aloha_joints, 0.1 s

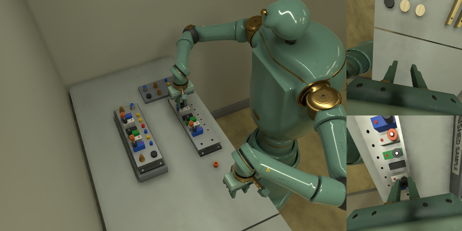R joints 82 40 -79 108 115 -115 9, 465 -165 900, 0 0 -100, 99 11 0, 19. L joints 78 73 -61 116 132 -125 2, 424 367 982, 0 0 -100, 99 11 0, 36. Torso joints 291. Camera 722 759 1920, -15 -64 -75, -96 28 -5
[1.360, 1.269, -1.069, 2.021, 2.298, -2.178, 0.027, 0.33, 1.423, 0.690, -1.381, 1.889, 2.008, -2.005, 0.151, 0.17, 0.291]

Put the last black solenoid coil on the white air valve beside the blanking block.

[1.360, 1.270, -1.069, 2.021, 2.298, -2.178, 0.027, 0.33, 1.407, 0.688, -1.380, 1.884, 1.987, -1.994, 0.140, 0.00, 0.291]
